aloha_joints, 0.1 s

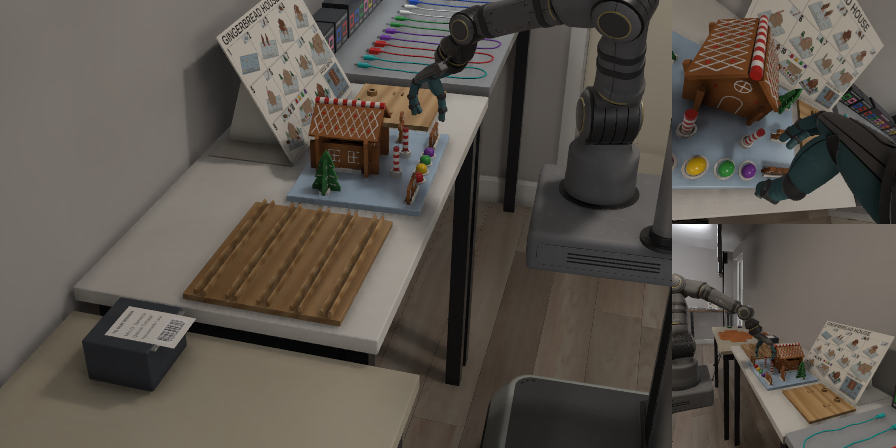R joints -104 29 -120 131 25 35 3, 403 -61 953, -8 6 -99, 84 -54 -10, 56, tips 13 5 104, 18 74 105, 4 74 105. Torso joints 487. Base. Camera 104 1679 1734, 24 -83 -51, -96 -26 -2
[-1.817, 0.502, -2.100, 2.294, 0.443, 0.618, 0.052, 0.70, 0.013, 0.005, 0.104, 0.018, 0.074, 0.105, 0.004, 0.074, 0.105, 0.487, 0.000, 0.000, 0.000]

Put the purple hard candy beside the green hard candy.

[-1.832, 0.706, -2.117, 2.242, 0.473, 0.755, 0.225, 1.00, 0.013, -0.011, 0.103, 0.018, 0.087, 0.105, 0.004, 0.090, 0.105, 0.487, 0.000, 0.000, 0.000]
